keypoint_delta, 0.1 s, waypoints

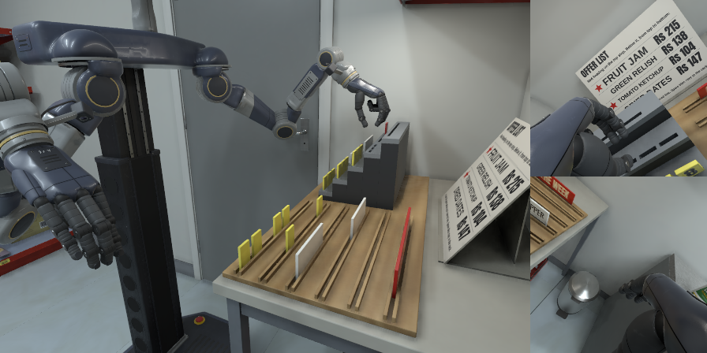R -258 202 383, 0 100 0, 88 0 -47, 96, tips 15 -12 123, 21 106 124, 4 106 125, -13 107 122, -28 104 102. L 319 124 937, 11 99 -5, -87 12 47, 21, tips 15 -29 125, 24 -64 125, 6 -64 125, -10 -40 66, -21 -39 59. Base. Camera 378, -1 29 96, 100 3 0

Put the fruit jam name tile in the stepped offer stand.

R500500500500501499500500499 L458506435511500491504498497t500500500i500500500m500500500r500500499l500500500 B500500500
